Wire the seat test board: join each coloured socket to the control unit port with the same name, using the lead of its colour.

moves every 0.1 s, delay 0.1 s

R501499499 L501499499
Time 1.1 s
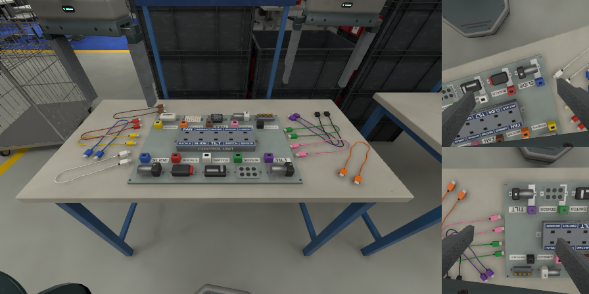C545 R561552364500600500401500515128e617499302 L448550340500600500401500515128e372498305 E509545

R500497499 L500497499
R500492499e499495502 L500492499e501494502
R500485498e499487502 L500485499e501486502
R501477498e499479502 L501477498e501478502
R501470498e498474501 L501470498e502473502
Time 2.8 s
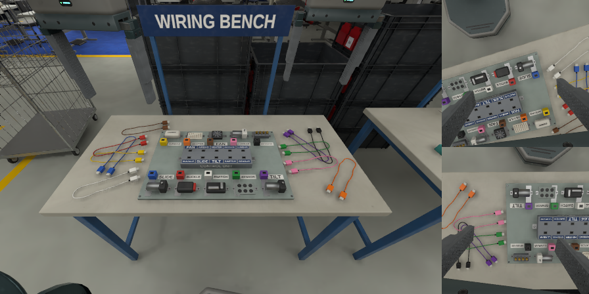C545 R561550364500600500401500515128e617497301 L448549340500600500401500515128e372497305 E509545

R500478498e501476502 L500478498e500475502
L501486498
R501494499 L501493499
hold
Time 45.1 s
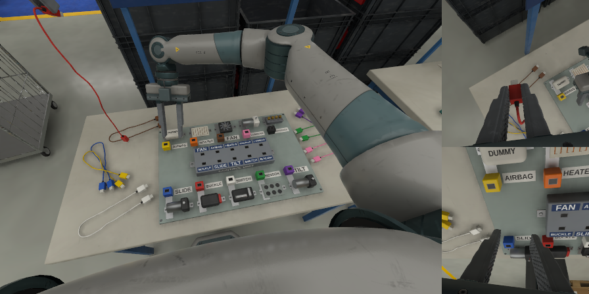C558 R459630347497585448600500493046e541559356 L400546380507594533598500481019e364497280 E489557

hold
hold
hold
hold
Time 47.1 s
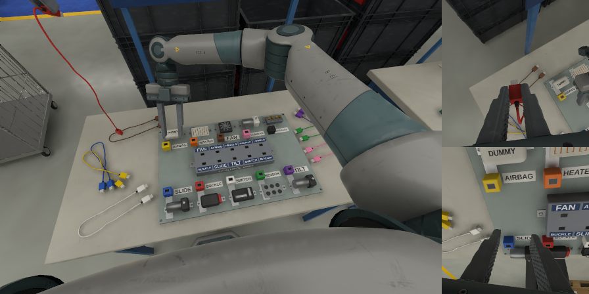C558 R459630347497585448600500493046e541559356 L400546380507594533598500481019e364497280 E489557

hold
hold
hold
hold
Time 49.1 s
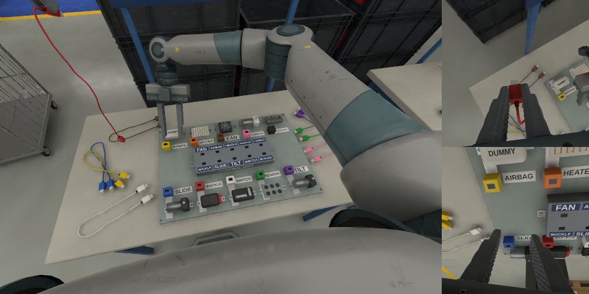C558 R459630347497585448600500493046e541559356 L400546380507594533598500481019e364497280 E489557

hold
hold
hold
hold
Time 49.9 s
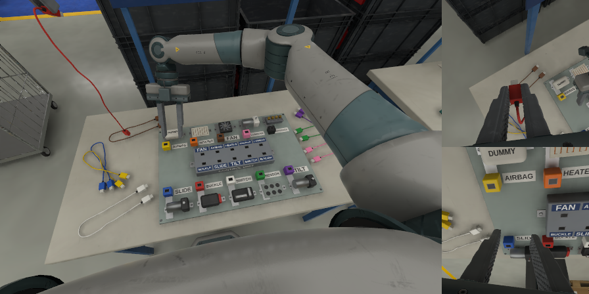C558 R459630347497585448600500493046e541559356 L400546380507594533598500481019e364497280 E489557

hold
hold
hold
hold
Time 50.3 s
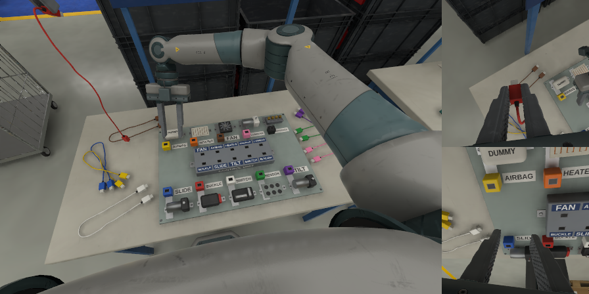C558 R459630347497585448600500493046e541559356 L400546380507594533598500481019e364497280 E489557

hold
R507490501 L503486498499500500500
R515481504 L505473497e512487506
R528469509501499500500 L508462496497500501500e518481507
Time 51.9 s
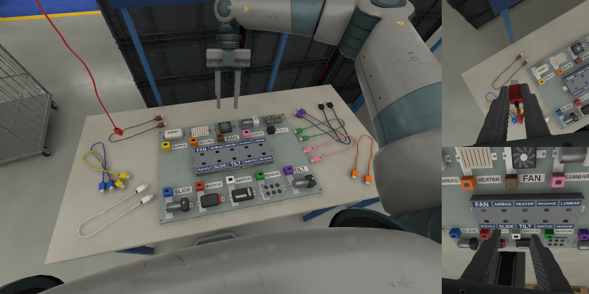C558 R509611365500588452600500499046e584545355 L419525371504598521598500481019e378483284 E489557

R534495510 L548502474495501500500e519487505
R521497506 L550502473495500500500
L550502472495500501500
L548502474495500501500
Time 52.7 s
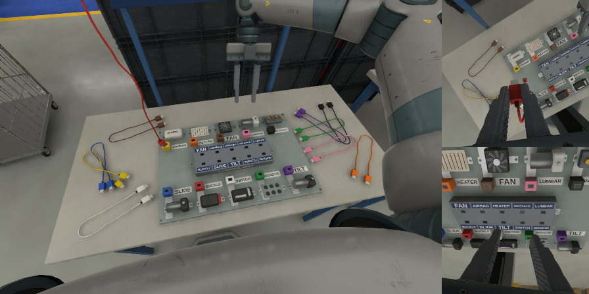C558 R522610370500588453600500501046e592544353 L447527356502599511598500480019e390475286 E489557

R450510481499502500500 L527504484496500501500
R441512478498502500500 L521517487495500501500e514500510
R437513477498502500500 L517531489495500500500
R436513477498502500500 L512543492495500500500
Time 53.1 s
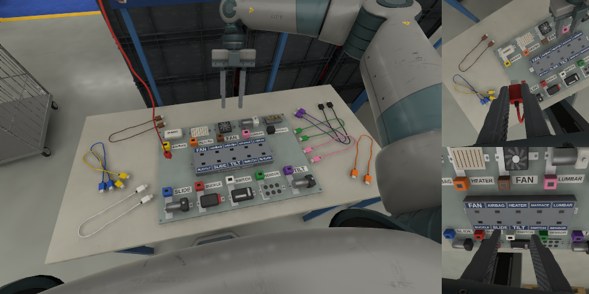C558 R509613365500588452600500500046e582546355 L457529351501600506598500480019e395473288 E489557

R436514476499503500500 L509547494496500500500
R436514476499503500500 L505547495496500500500
R437515476499503500500 L503545496
R438516476498503501500 L502540497498500500500
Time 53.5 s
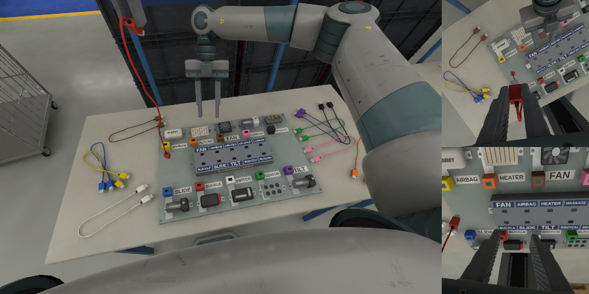C558 R489617358499587450600499497046e567549358 L460543349500600501598500480019e396476292 E489557

R439518477498503501500 L501536498e498512512
R444520479 L500529498
R452522481499502501500 L501523499
R464521485 L501514498
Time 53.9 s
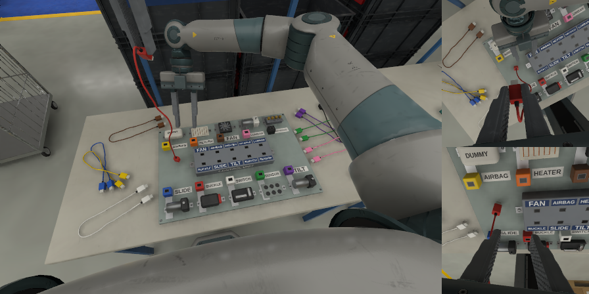C558 R469623351498585448600500494046e551554357 L461555349500600499598500480019e395480296 E489557

R474518489499502500500 L501507499
R485512493
R493506497500501500500
hold
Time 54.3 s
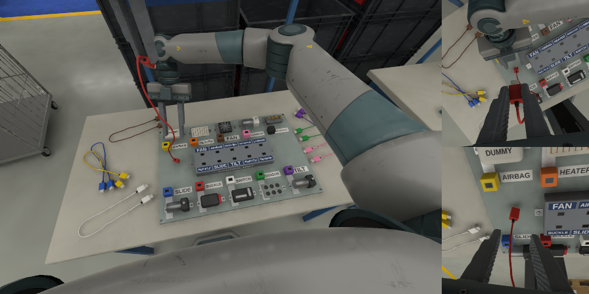C558 R459629348497585447600499493046e541559356 L461559349500600499598499481019e394481297 E489557

hold
hold
R501505495503500500500
R501513492506500500500
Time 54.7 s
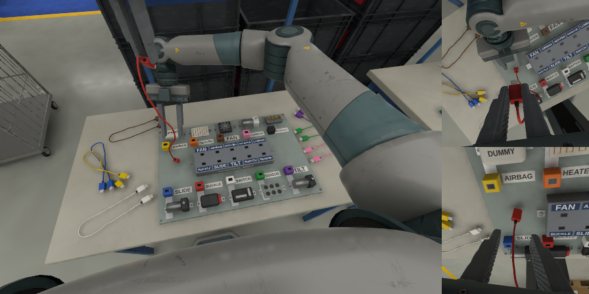C558 R458630347497585447600499493046e541559356 L461559349500600499598499480019e394481297 E489557

R500524487510501499500
R500533484513501498500
R500539482515501497500
R500541482515501497500
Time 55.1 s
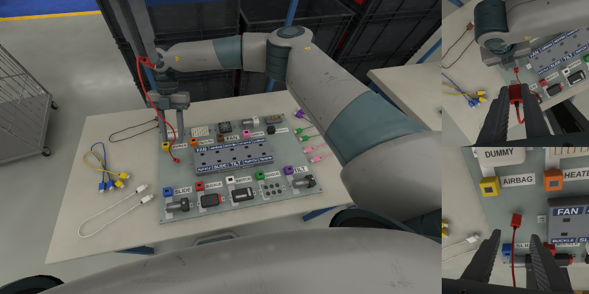C558 R458636344497589455600499492046e542560356 L461559349500600499598499480019e394481297 E489557

R500539483512501498500
R500536485508501499500
R501529488
R501522492
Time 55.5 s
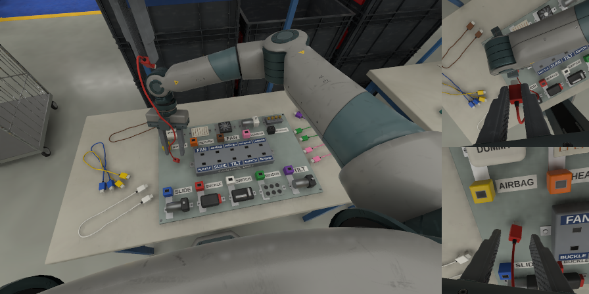C558 R458649339500595468600497491046e540562356 L461559349500600499598499480019e394482297 E489557

R501513495
hold
R501501498500500500500
R501499499500500500460
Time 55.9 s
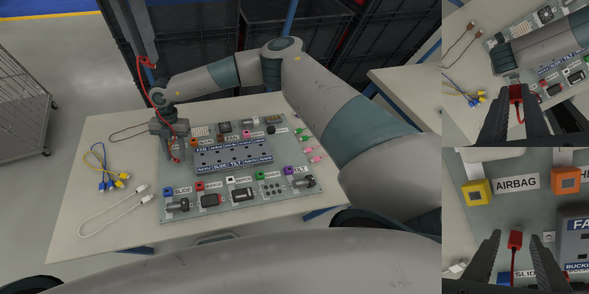C558 R458655337500595469599497490046e539565355 L461559349500600499598499480019e394482297 E489557

R501499499500500500460
R501499499500500500463
hold
hold
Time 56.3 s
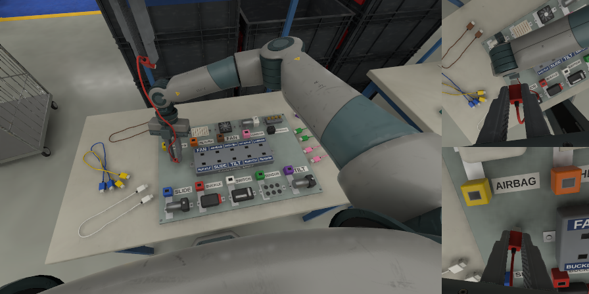C558 R458655337500595469599497490019e539565355 L461559349500600499598499480019e394482297 E489557

hold
R502488499e501492501 L501504489499499501500
R505476499e504484503 L500510478496498501500
R509458500497498500500e509475505 L500519463493496502500
R514445499495495501500 L500527451490494502500
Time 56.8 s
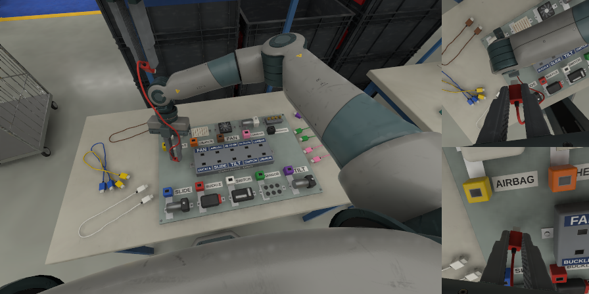C558 R459651337500595469599497490019e540563355 L461561345500600497598500482019e394481296 E489557

R523439500493493501500 L501533445488493502500
R532440500492492501500 L503537443487492502500e496508506
R546450501491493501500 L508543448487492501500e501511514
R557462501491493500500 L513548454487492501500
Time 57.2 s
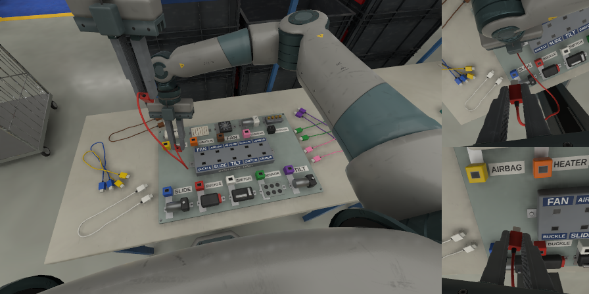C557 R466633338501593463600498497019e547553357 L461571329498599485599500489019e392483296 E489557

R565474502491493500500 L519554463486492501500
R569483502491492500500 L523557471486492501500
R571489502491492500500 L526560479487492500500
R572493502491492500500 L528561485487493500500
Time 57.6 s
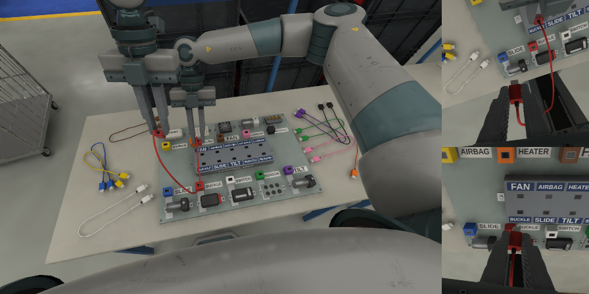C557 R485625339503589455600499505019e564550358 L466589318499596470600501498019e395489304 E489557

R572496501492492499500 L529562489488492500500e527546542
R571497501492493499500 L528562491488492499500e528551540
R566498501492493499500 L526563493488492499500
R559498501493494499500 L524564493488492499500
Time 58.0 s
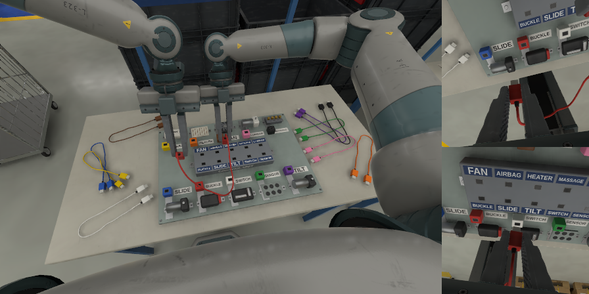C558 R508624339507585447599500513019e582551355 L475608315502590457600501506019e403502317 E489557

R547498500494495499500 L520566494488492499500
R535498500496496499500 L515566494488493498500
R521498499 L509563495490493498500
L505557495491494498500
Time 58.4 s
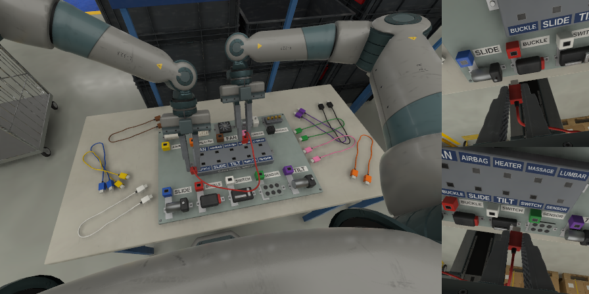C558 R522623340511581442598500518019e593552352 L481629313507583445599501514019e409522327 E489557

L502546496
L501534496
R500499499 L500520497
L500510498
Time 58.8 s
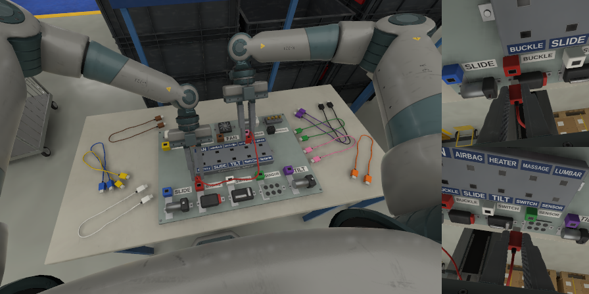C558 R524623340511581442598500519019e596552351 L482643312511579440598501518019e411538330 E489557

hold
hold
hold
hold
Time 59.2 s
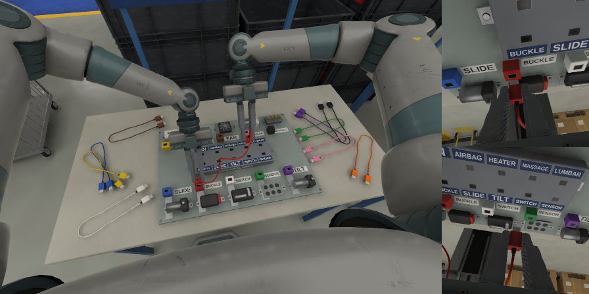C558 R524623340511581442598500519019e595552351 L482645312511580441598501519019e411540331 E489557

hold
hold
R498499499 L498499499
hold
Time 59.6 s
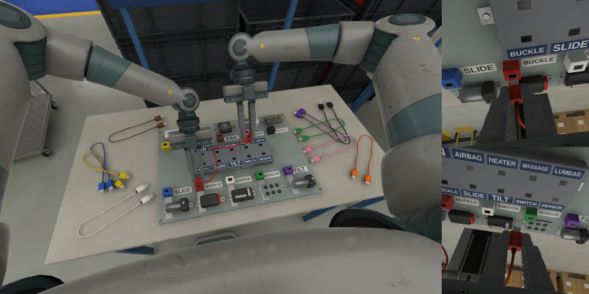C558 R524623340511581442598500519019e595552351 L482645312511580440598501518019e411540331 E489557

hold
hold
hold
hold
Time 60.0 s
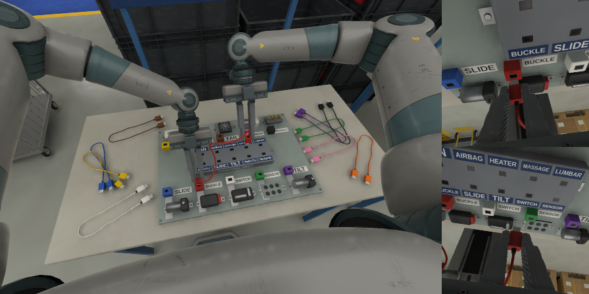C558 R524623340511581442598500519019e595552352 L482645312511580440598501518019e411540330 E489557

hold
hold
L499500499
hold
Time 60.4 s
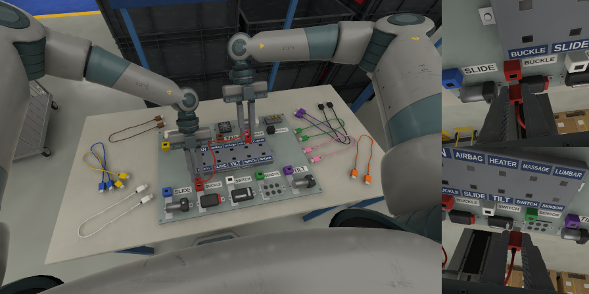C558 R524623340511581442598500519019e595552352 L482645312510580440598501518019e410540330 E489557

hold
L499503498
L498506497499500500500
L498508497
L499508498
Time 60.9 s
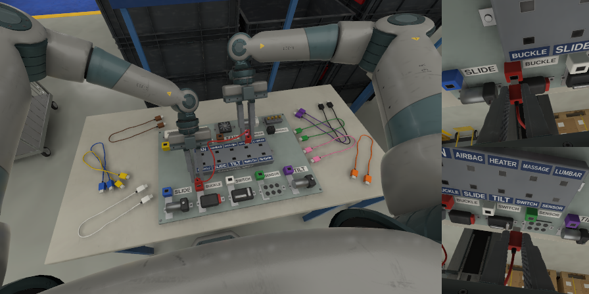C558 R524623340511581442598500519019e595552352 L481647312510579440598501518019e410540331 E489557

L500507499
L500506499
L500504499
hold
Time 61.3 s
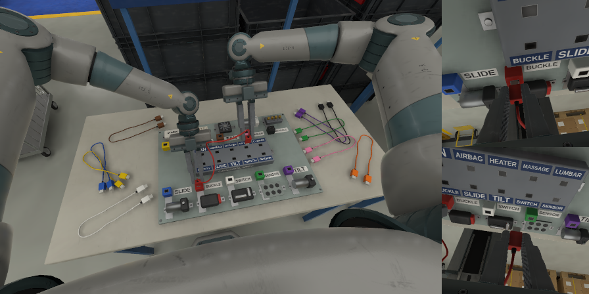C558 R524623340511581442598500519019e595552352 L481649312510579440598501518019e411543331 E489557

hold
hold
hold
L499506498
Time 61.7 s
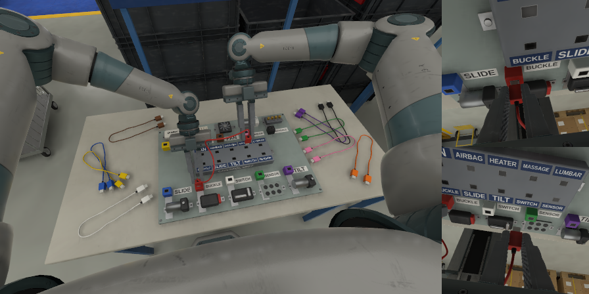C558 R524623340511581442598500519019e595552352 L481649312510579439598501518019e411543331 E489557

L499509498
L499512498
L499513498
hold
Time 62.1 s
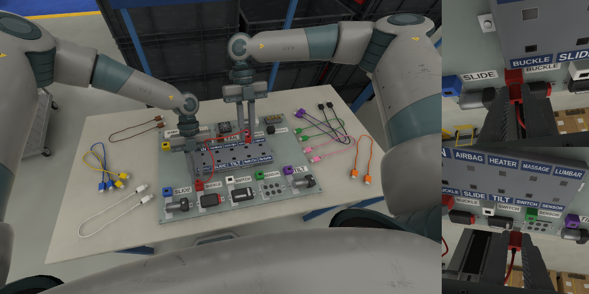C558 R524623340511581442598500519019e595552352 L481650312511578439598501518019e411544331 E489557

R499499499
L499503498
L499496498
L499495498502500501500
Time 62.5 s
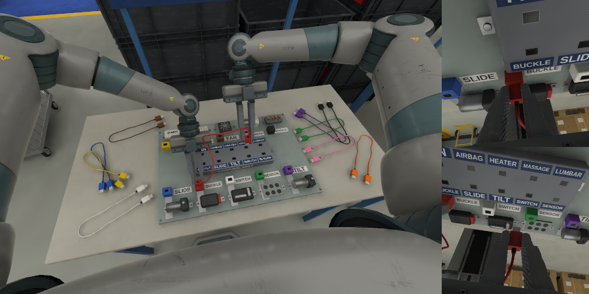C557 R524623340511581442598500519019e595552352 L481651312511578439598501518019e411545331 E489557

hold
hold
hold
hold
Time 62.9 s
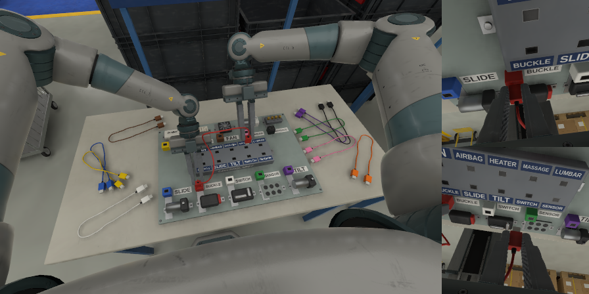C558 R524623340511581442598500519019e595552351 L481651312510580441598501519019e411543331 E489557

hold
L499495498499500500514
hold
hold
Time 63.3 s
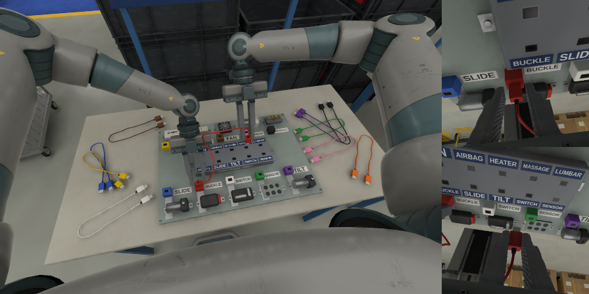C558 R524623340511581442598500519019e595552351 L481650312510580441598501519033e411543331 E489557

hold
L499495502
L499486505e499491499
L497471510e496480497
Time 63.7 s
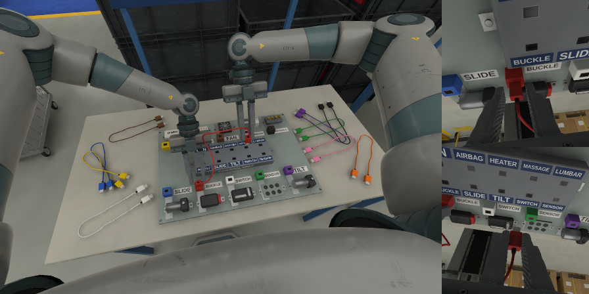C558 R524623340511581442598500519019e595552352 L481649312510579440598501519033e411543331 E489557

L495456514501499500500
L490444515502498500500
L485438512503497500500
R493499497 L476439509504496500500
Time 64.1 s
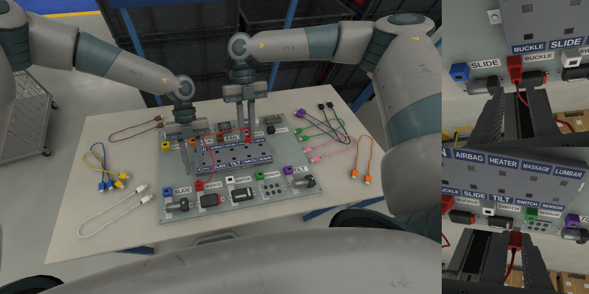C558 R524623340511581442598500519019e595552351 L479636317511580441598501520033e409534329 E489557

R482498495 L466444507504495501500
R465498492 L455453506504495501500
R447498489 L445463506504495501500
R434499487 L439473507504496501500e453479466
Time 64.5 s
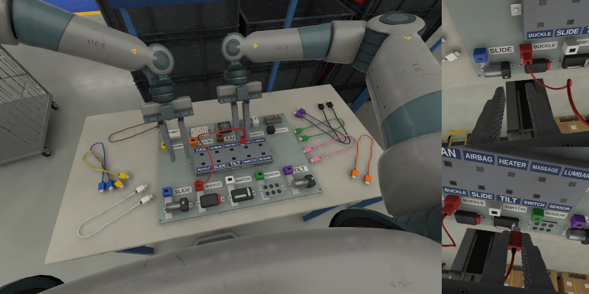C558 R518623339511581442598500519019e591552353 L469619320513583446597501525033e397520322 E489557

R427501485 L435480507504496501500e449492465
R429510484 L434485507504496501500e447503464
R435523485 L433487507504495501500e449506463
R449537488 L436489507504496501500e453509463
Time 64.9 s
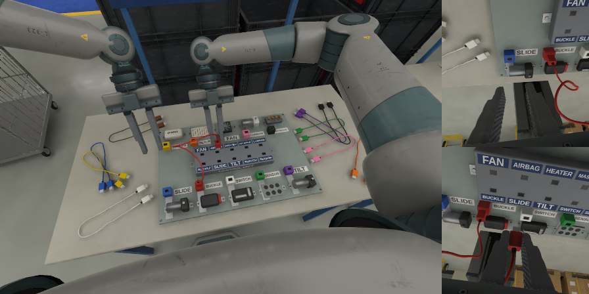C558 R496624335512581442598499520019e573554357 L449612322516586451595500530033e381515310 E489557

R467547492 L441491507504496502500e458513466
R483548495 L451493505503497502500e467514472
R493542498 L462494504502497502500e476511479
R498530499 L474495503e486504486
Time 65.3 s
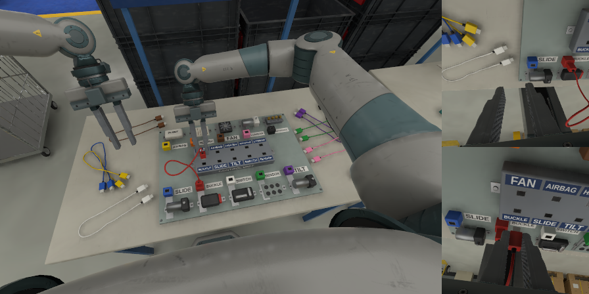C558 R485638333512580442598499519019e560563357 L431610325517588455594499534033e367518298 E489557

hold
R501507499
L499499499
hold
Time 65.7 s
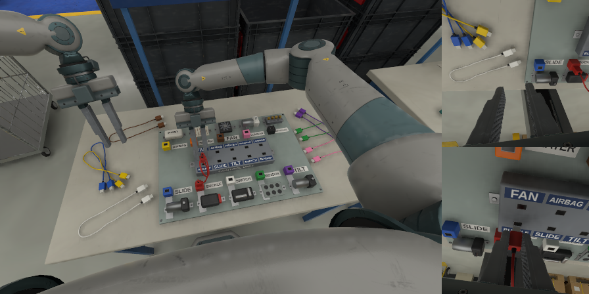C558 R485644333511581442598500519019e558567356 L426609326517588456593500535033e363519294 E489557

hold
hold
hold
hold
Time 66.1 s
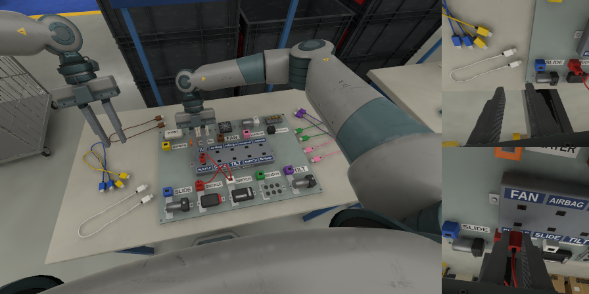C558 R485644333511581442598500519019e558567356 L426609326517588456594500535033e363519294 E489557

R503499499 L503499499
hold
hold
hold
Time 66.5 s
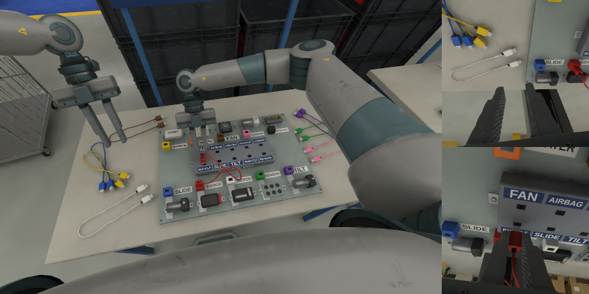C558 R485644333511581442598500519019e558567356 L426609326517588455594500535033e363519295 E489557

hold
hold
hold
hold
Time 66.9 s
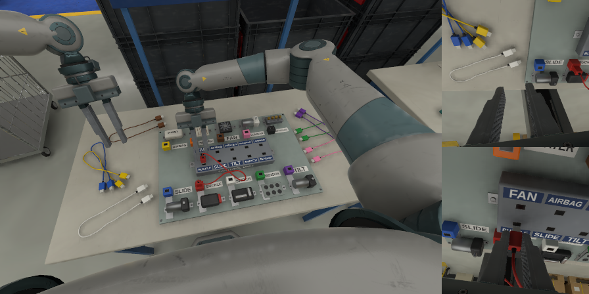C558 R485644333511581442598500519019e558567356 L426609326517588455594500535033e363519295 E489557

hold
hold
hold
hold
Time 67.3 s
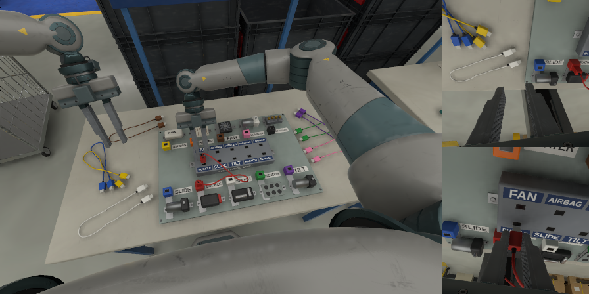C558 R485644333511581442598500519019e558567356 L426609326517588455594500535033e363519295 E489557

hold
hold
hold
hold
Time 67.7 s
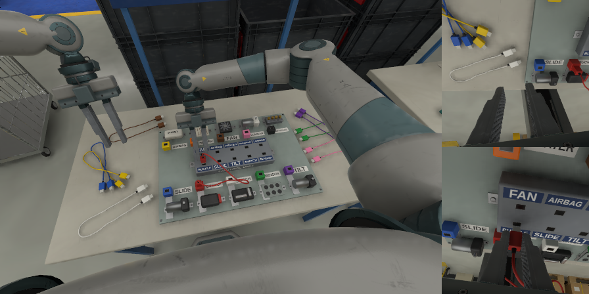C558 R485644333511581442598500519019e558567356 L426609326517588455594500535033e363519295 E489557

hold
hold
hold
hold
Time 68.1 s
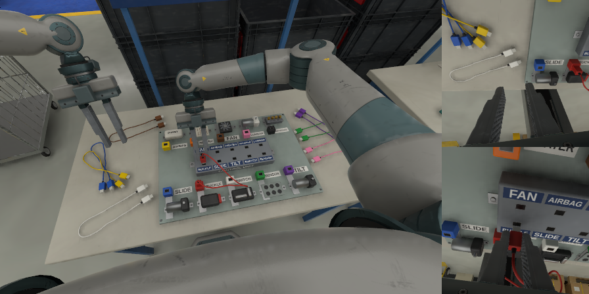C558 R485644333511581442598500519019e558567356 L426609326517588455594500535033e363519295 E489557

R501502500
R501506500
R502509499
R502511499
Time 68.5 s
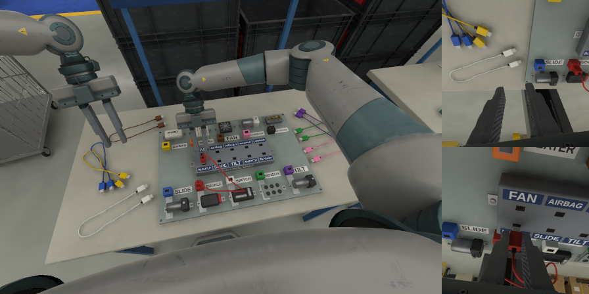C558 R485646333511581442598500519019e558568356 L426609326517588456594500535033e363519295 E489557

R501515499
R501518499
R502518499
R502513499501500500500
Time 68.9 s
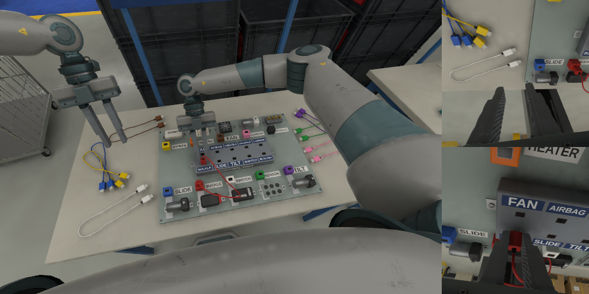C557 R485649333512580441598500520019e557570356 L426609326517588456594500535033e363519295 E489557

R502507499
R502498499
R502497499
hold
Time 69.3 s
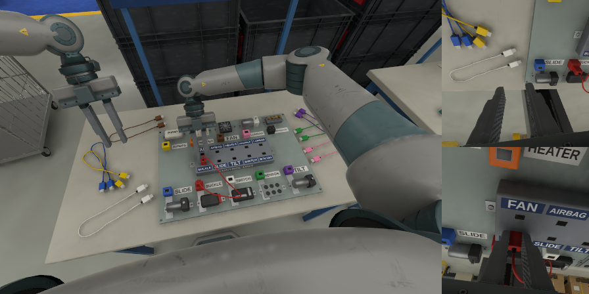C557 R485649333512580441598500519019e557571356 L426609326517588455594500535033e363519295 E489557

hold
hold
R501497500500500500514
hold
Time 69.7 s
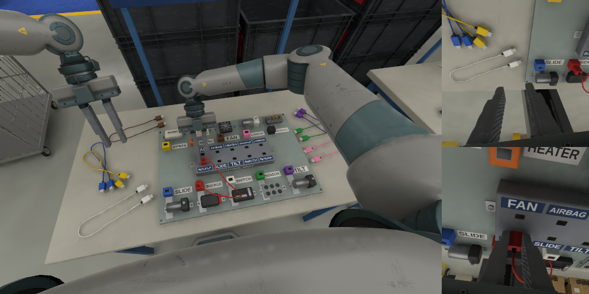C558 R485649332511581442598500519019e558570356 L426609326517588455594500535033e363519295 E489557

hold
hold
R501494501 L499501501502501500500
R500484504 L495503506504504501500
R499467510 L488506513508508503503
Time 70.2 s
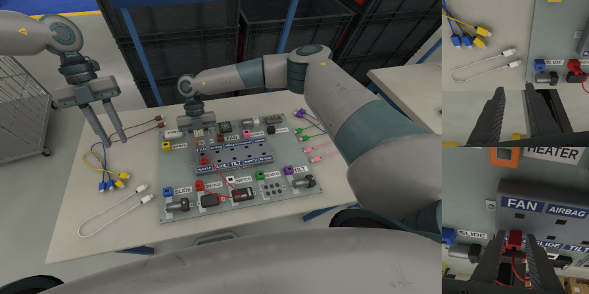C558 R485649333512581442598500519033e558570356 L426609326517588456594500535033e363519295 E489557

R499450514501501500500 L482509520513511504500
R500437515503503500500 L476513525516514505500
R503429512504504500500e512454504 L473514528518515504500
R510428509504505501500e520452503 L472515529519516504500
